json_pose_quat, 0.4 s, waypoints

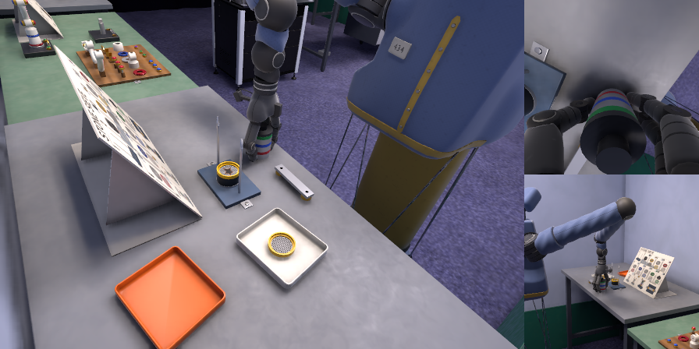R 541 -134 842, -1 0 -100, -90 -44 1, 48, tips 0 -37 176, 15 33 178, -15 34 178. Base. Camera 968 431 1347, -47 -60 -65, -82 56 8
{"arm": {"position": [0.541, -0.134, 0.842], "rotation": [0.002, 0.849, -0.528, -0.002], "gripper": 0.048, "thumb": [0.000, -0.037, 0.176], "index": [0.015, 0.033, 0.178], "middle": [-0.015, 0.034, 0.178]}, "base": [0.000, 0.000, 0.000]}

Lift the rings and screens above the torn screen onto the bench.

{"arm": {"gripper": 0.058, "thumb": [0.000, -0.042, 0.176], "index": [0.015, 0.039, 0.178], "middle": [-0.015, 0.040, 0.178]}}
